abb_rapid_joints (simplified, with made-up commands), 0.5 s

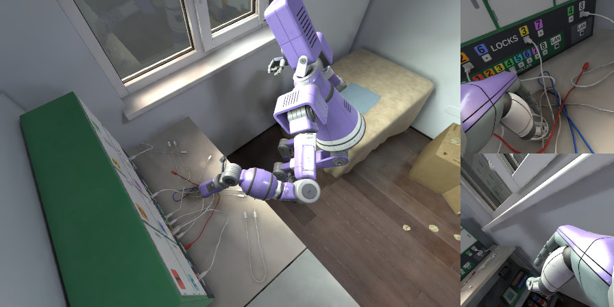R joints -9 16 62 136 111 -74 21, 277 -282 127, 22 91 -36, 97 -24 0, 13, tips 15 27 124, 15 66 125, 6 44 74, -10 41 66. L joints -6 61 47 112 57 -64 48, 422 516 61, 19 -22 -96, -76 -65 0, 8, tips 15 -31 124, 15 -64 125, 6 -44 74, -10 -41 66. Torso joints 343. Base. Camera 135 865 1006, 22 -50 -84, -95 -29 -7
T_ROB_R: MoveAbsJ [-8.7,15.8,61.5,136.0,110.8,-74.3,20.6], v10, fine, tool0;
T_ROB_R: g_MoveTo 12.6;
T_ROB_R: Set_thumb [15.0,27.3,124.4];
T_ROB_R: Set_index [15.0,66.2,125.0];
T_ROB_R: Set_middle [6.1,43.7,74.5];
T_ROB_R: Set_ring [-10.4,40.6,66.1];
T_ROB_L: MoveAbsJ [-6.4,60.8,47.2,112.4,56.8,-64.3,48.4], v10, fine, tool0;
T_ROB_L: g_MoveTo 7.9;
T_ROB_L: Set_thumb [14.8,-30.8,124.3];
T_ROB_L: Set_index [15.5,-63.5,125.3];
T_ROB_L: Set_middle [6.2,-43.9,74.1];
T_ROB_L: Set_ring [-10.4,-40.6,66.2];
Set_torso [343.4];
Set_base [0.0,0.0,0.0];

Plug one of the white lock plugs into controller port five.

T_ROB_R: MoveAbsJ [-8.7,15.8,61.5,136.1,110.7,-74.3,20.6], v10, fine, tool0;
T_ROB_R: g_MoveTo 12.1;
T_ROB_R: Set_thumb [14.8,27.1,123.8];
T_ROB_R: Set_index [15.1,66.6,125.1];
T_ROB_R: Set_middle [5.7,43.1,74.1];
T_ROB_R: Set_ring [-10.4,40.6,66.2];
T_ROB_L: MoveAbsJ [-11.4,55.3,57.0,107.3,74.6,-64.8,14.3], v150, fine, tool0;
T_ROB_L: Set_thumb [14.8,-30.9,124.3];
T_ROB_L: Set_index [15.3,-63.9,125.3];
T_ROB_L: Set_middle [6.2,-43.7,74.1];
T_ROB_L: Set_ring [-10.4,-40.6,66.3];
